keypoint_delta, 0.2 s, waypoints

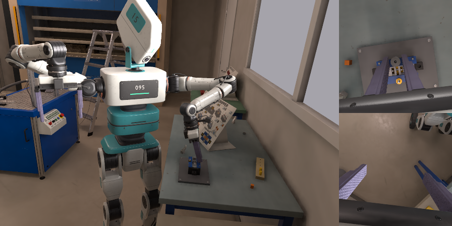R -410 354 887, 0 100 0, 90 0 43, 128. L 184 599 1041, 30 95 -3, -9 0 -100, 28. Base. Camera 678, 2 33 94, 100 -6 0

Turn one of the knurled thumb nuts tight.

R500500500 L526495498449510504449510504 B500500500
